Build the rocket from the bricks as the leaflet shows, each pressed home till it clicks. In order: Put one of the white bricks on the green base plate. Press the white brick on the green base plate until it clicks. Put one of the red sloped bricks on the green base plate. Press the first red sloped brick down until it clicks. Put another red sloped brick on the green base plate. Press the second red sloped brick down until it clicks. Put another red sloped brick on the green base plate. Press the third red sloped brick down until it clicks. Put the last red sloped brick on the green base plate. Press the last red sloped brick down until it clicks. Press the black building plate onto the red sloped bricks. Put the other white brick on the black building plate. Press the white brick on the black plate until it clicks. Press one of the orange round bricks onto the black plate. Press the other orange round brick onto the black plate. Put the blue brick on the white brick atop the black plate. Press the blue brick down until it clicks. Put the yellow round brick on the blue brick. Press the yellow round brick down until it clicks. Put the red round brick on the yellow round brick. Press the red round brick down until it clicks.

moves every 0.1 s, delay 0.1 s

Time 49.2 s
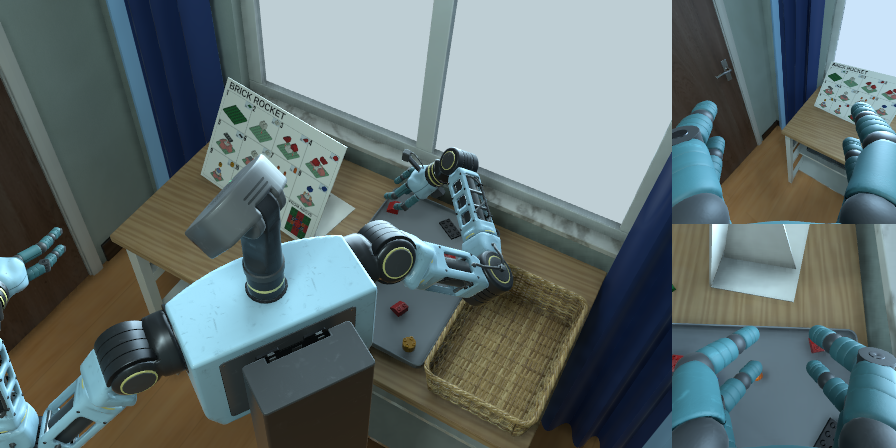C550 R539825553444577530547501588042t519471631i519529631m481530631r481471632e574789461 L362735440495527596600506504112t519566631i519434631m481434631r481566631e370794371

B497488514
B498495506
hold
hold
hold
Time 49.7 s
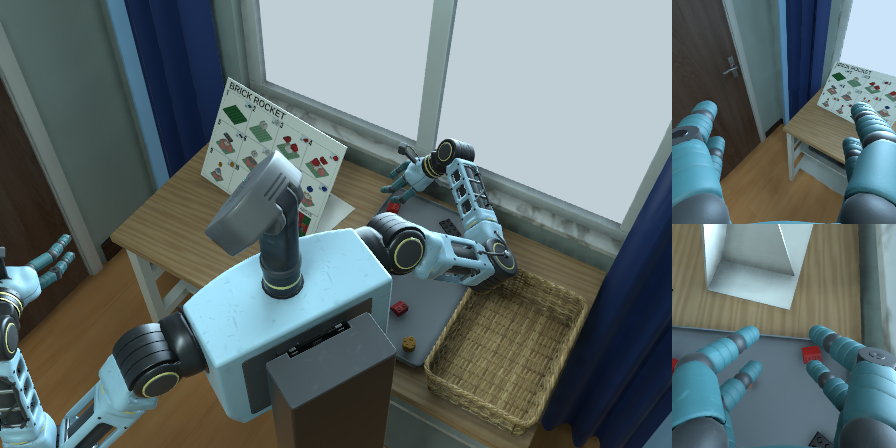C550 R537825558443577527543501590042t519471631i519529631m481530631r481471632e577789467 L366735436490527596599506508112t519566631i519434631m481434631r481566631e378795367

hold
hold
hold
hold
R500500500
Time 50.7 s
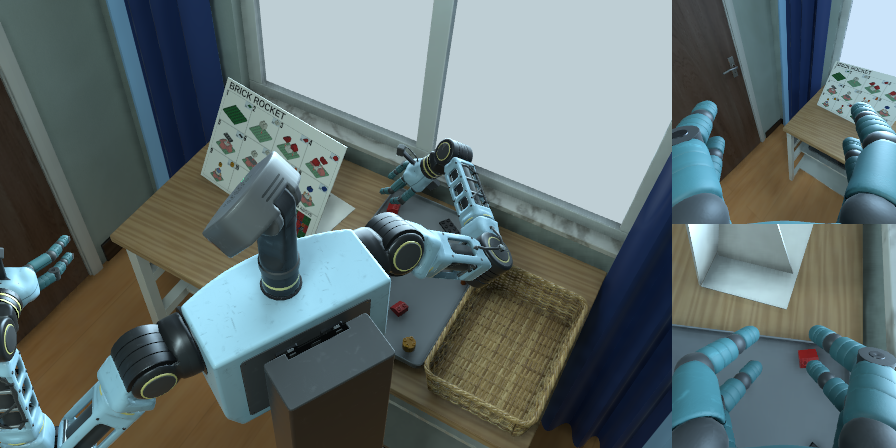C550 R536831562442577525540501592042t519471631i519529631m481530631r481471632e576789471 L366735436490527596599506508112t519566631i519434631m481434631r481566631e378794367

R500536529500494498500
R500530523501495498500
R500524515501497499500
R500514507
R500506502
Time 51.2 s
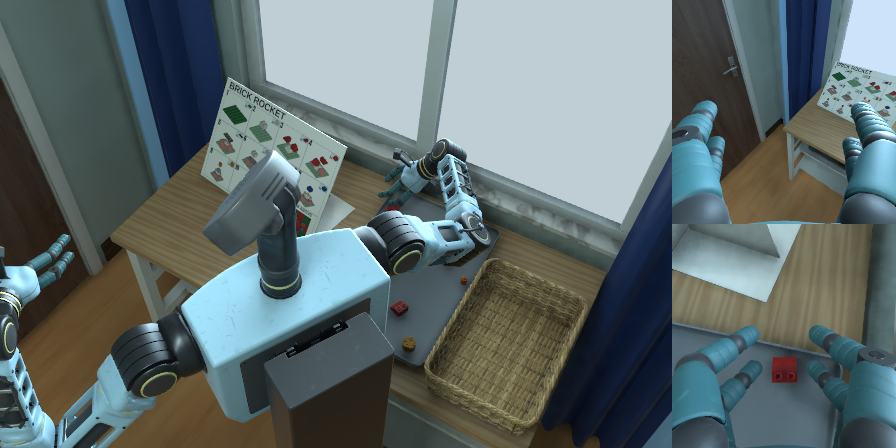C550 R536844572441578520533501595042t519471631i519529631m481530631r481471632e567789485 L366735436490527596599506508112t519566631i519434631m481434631r481566631e378794367

hold
hold
hold
R500508498
R501517496
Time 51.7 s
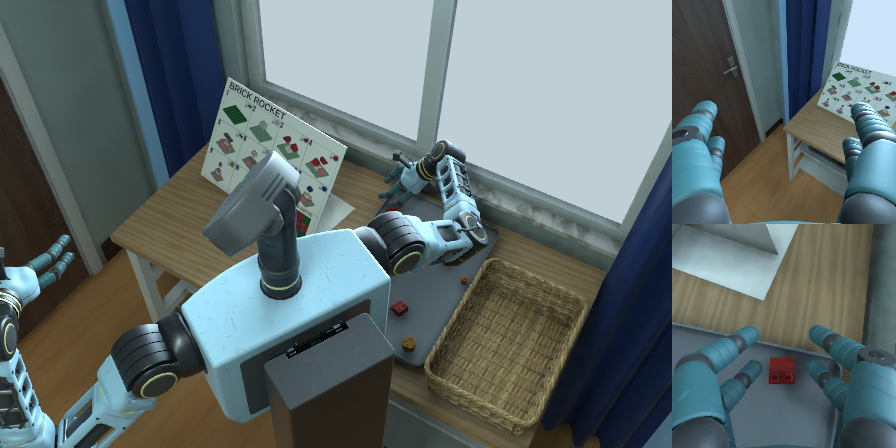C550 R536845573441578520533500595042t519471631i519529631m481530631r481471632e566790486 L366735436490527596599506508112t519566631i519434631m481434631r481566631e378794367

R501522496
R501521497
R500514499
R500507499
hold
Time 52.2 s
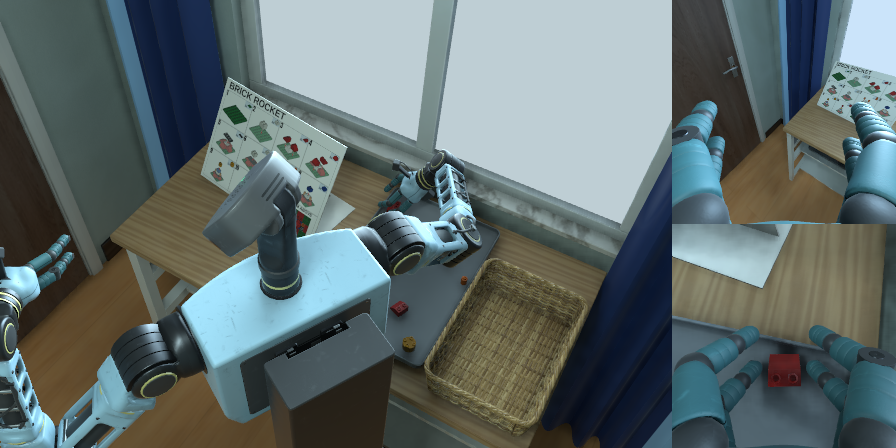C550 R536853572441578520533500595042t519471631i519529631m481530631r481471632e563792486 L366735436490527596599506508112t519566631i519434631m481434631r481566631e378794367

hold
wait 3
Rt500505500i500490500m500494500r500506500
hold
Rt500505500i500495500m500494500r500506500
Rt500505500i500496500m500494500r500506500
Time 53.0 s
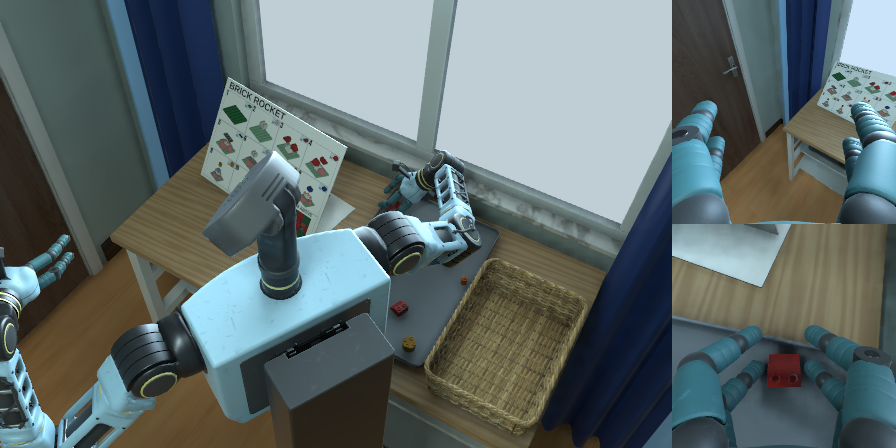C550 R536854572441578520533500594033t519474631i519523631m481526631r481474632e563792487 L366735436490527596599506508112t519566631i519434631m481434631r481566631e378794367

Rt500505500m500494500r500505500
Rt500502499i500495498m500495498r500506498
Rt500507497i500486495m500486495r500514495
Rt500512495i500479491m500478491r500523491
Rt500510496r500522491
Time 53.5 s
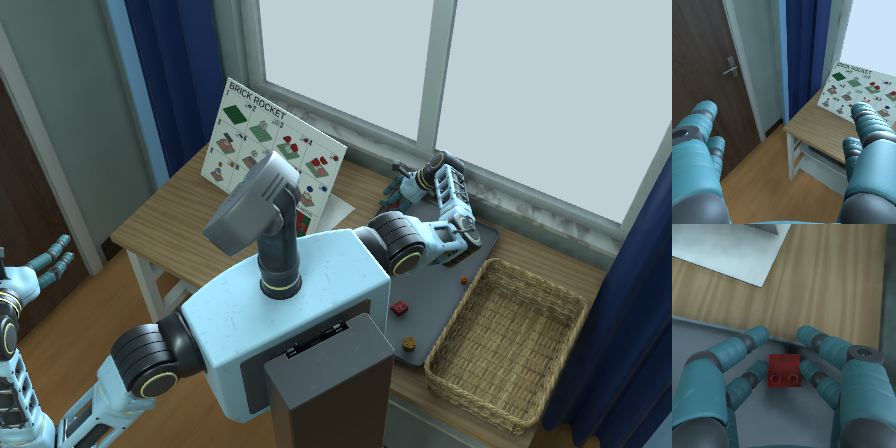C550 R536854572441578520533500594020t519481630i519517630m481522631r481478631e563792486 L366735436490527596599506508112t519566631i519434631m481434631r481566631e378794367

Ri500490496r500521492
Rt500492504i500515506m500497500r500502500
Ri500517507
Ri500515506m500496500r500503500
hold
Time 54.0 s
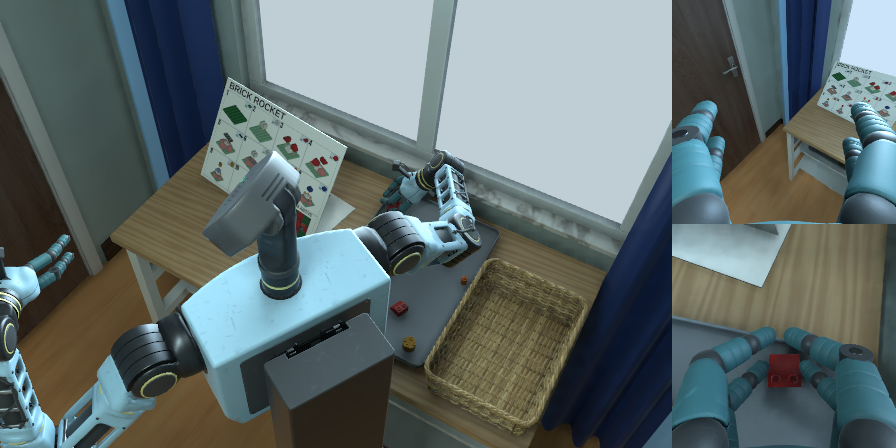C550 R536854572441578520533500594012t519484630i519512629m481522631r481478632e563792487 L366735436490527596599506508112t519566631i519434631m481434631r481566631e378794367

R500492499m500494499r500505499
R499481498m500494499r500506499
R492472489500498500500m500493499r500507499
R479472474500495500500
R467479461500493500500m500492498r500508498
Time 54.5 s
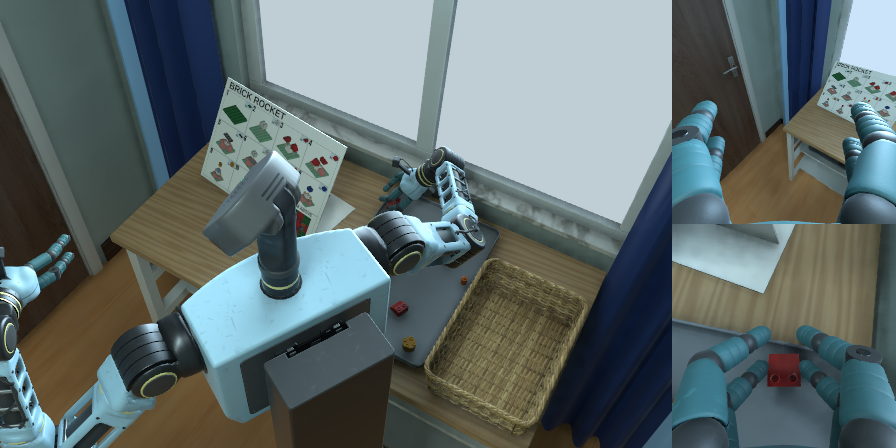C550 R536849571441579520533500595021t519481631i519519631m481522632r481478632e565791485 L366735436490527596599506508112t519566631i519434631m481434631r481566631e378794367

R459488452500491500500
R456495448500490501500m500491497r500509497
R455498447500490501500
R454500447499490501500m500490497r500510497
R454500448499490501500e505503479
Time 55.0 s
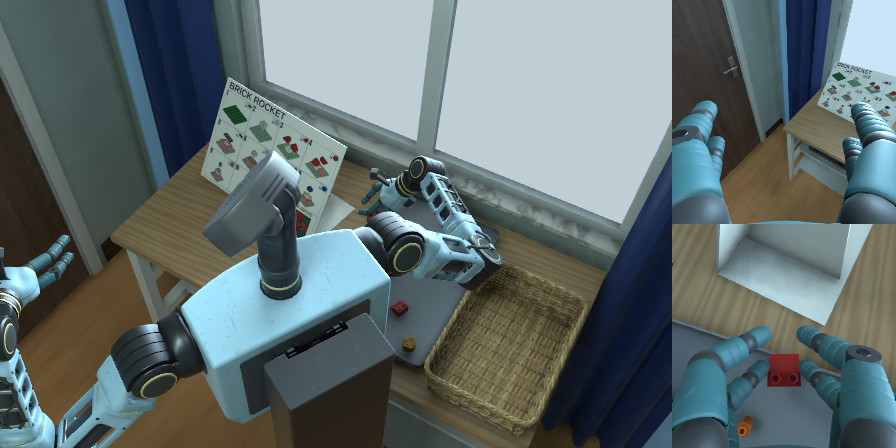C550 R519843552440579514521499598021t519481631i519519631m481522632r481478632e572793471 L366735436490527596599506508112t519566631i519434631m481434631r481566631e378794367

R452500450499490501500r500511497
R451500451499490501500m500489497
R449499453499489501500r500512496
R448499455500489501500m500488496
R446499457500489501500r500513496
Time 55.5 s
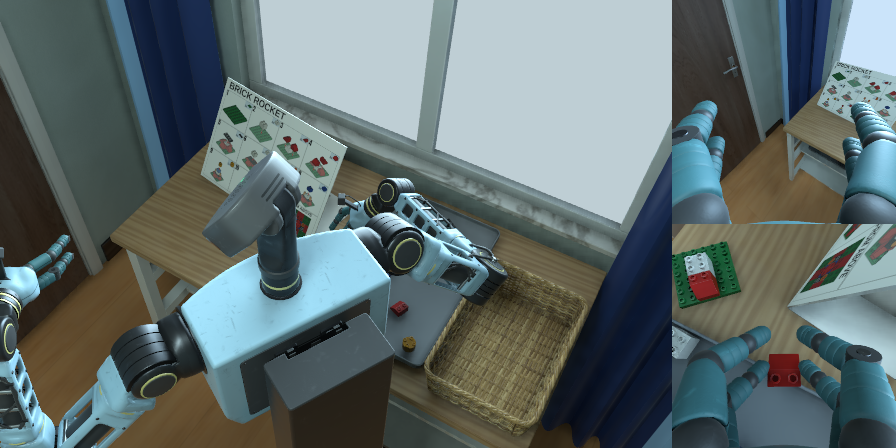C550 R499843531439579505507500600021t519481631i519519631m481521632r481478632e573795464 L366735436490527596599506508112t519566631i519434631m481434631r481566631e378794367

R445500459500489501500m500487496r500513496
R443500461499489501500
R442500463499489501500m500486495r500514495
R442499465500489501500
R442499466500489501500r500515495
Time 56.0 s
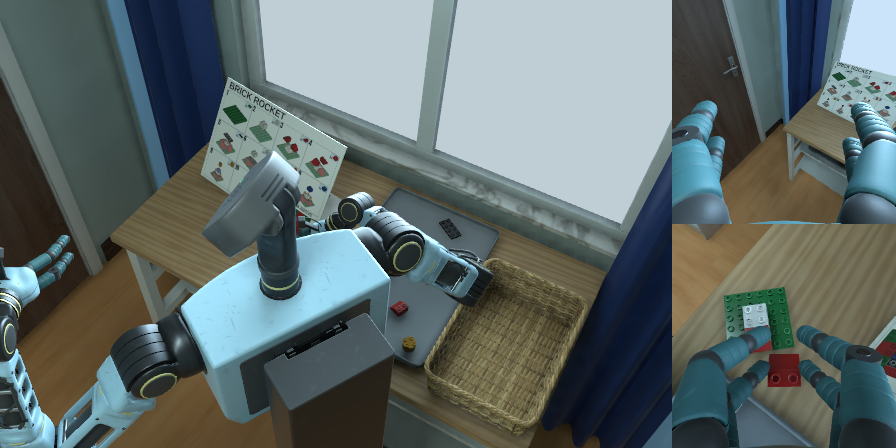C550 R475844513439579495491500600021t519481631i519519631m481521632r481479632e566800466 L366735436490527596599506508112t519566631i519434631m481434631r481566631e378794367

R449501470500491500500m500485495
R461506477500493500500r500516495
R475508485500495500500m500484495
R488506492500497501500
Rm500483494r500517494
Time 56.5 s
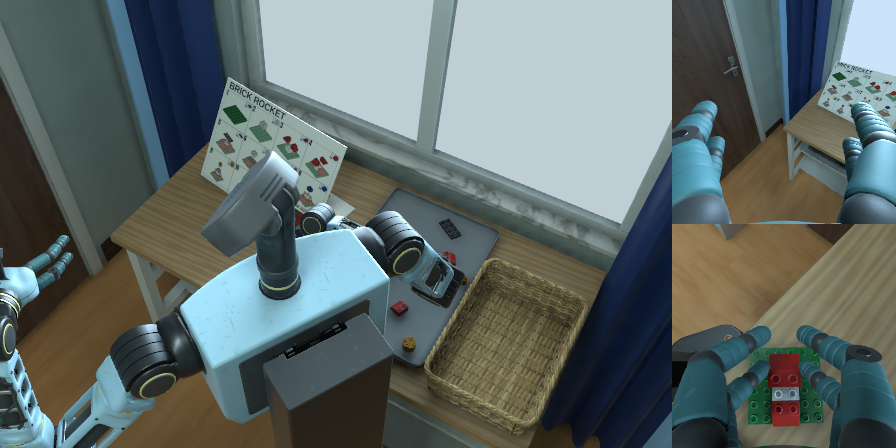C550 R455845502440579487479500598021t519481631i519519631m481521632r481479632e554807470 L365735436490527596599506508112t519566631i519434631m481434631r481566631e378794367

hold
Rr500518494
Rm500482494
hold
Rm500481493r500519493
R502500500
hold
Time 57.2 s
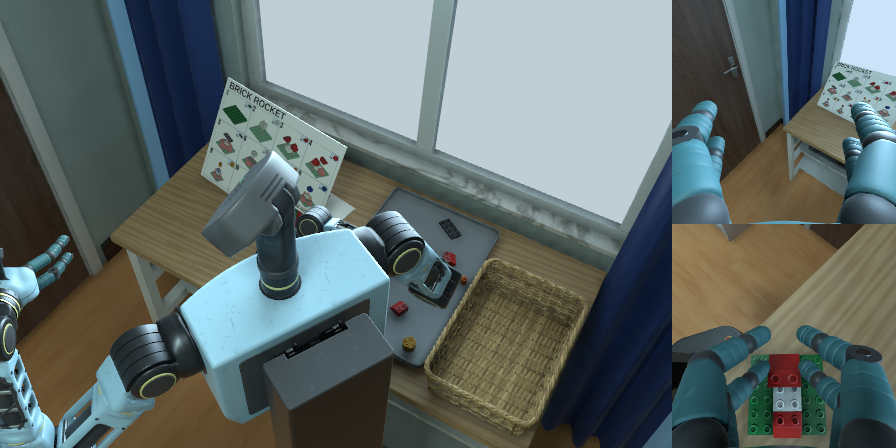C550 R454846501440579487478500598021t519481631i519519631m481521632r481479631e553807470 L365735436490527596599506508112t519566631i519434631m481434631r481566631e378794367

Rm500480493r500520493
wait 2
R498500500500501500500m500479492r500521492
R496501501
R496507501m500478492r500522492
R499512500
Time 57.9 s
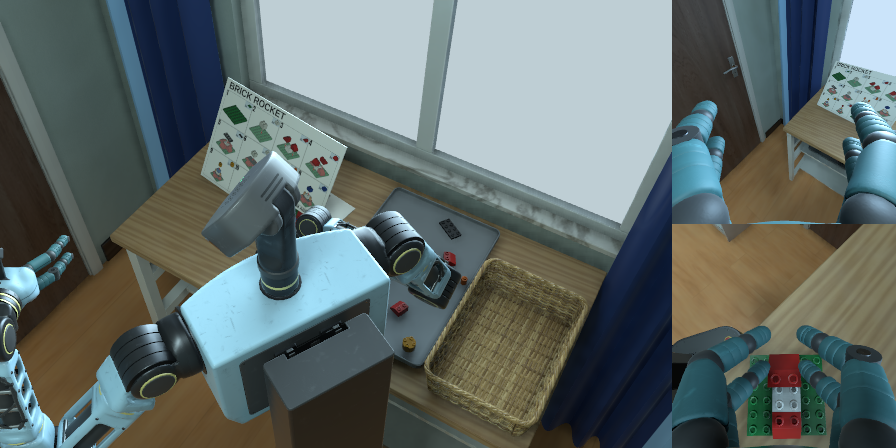C550 R453846501440579487479500598021t519481631i519519631m481521631r481479631e552808470 L365735436490527596599506508112t519566631i519434631m481434631r481566631e378794367

R501514500
R503512500m500477491r500523491
R503509500
R502507500
R501505500m500476491r500524491
